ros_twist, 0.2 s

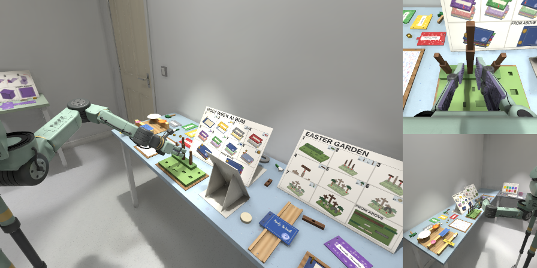R 813 -85 897, 78 -1 -63, -1 -100 0, 24. Base. Camera 308 -764 1439, 62 64 -46, 73 -69 2

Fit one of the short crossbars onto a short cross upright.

twist: {linear: {x: -0.018, y: 0.000, z: 0.002}, angular: {x: 0.00, y: 0.00, z: 0.00}}
gripper: {position: 0.024}
cmd_vel: {linear: {x: 0.000, y: 0.000}, angular: {z: 0.00}}
